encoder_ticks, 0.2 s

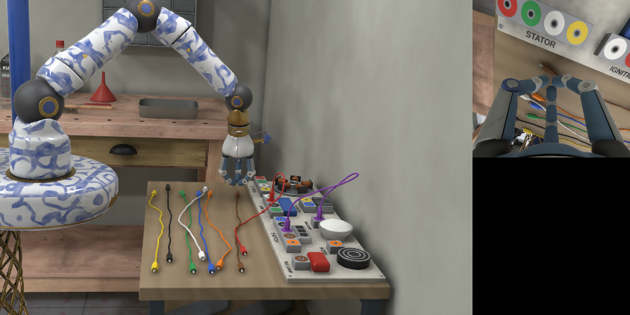R joints -49 46 -28 94 42 44 85, 504 292 52, 2 18 -98, 7 -98 -18, 8, tips 0 -13 144, 9 5 143, -10 6 143. Torso joints 530. Base. Camera 665 -1264 562, -10 96 -27, 99 13 6
1492,2575,1733,3122,2530,2551,3013,8,0,-13,144,9,5,143,-10,6,143,530,0,0,2048

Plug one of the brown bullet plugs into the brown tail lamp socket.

1518,2593,1754,3111,2549,2565,2999,13,0,-19,147,17,10,147,-16,9,147,530,0,0,2048
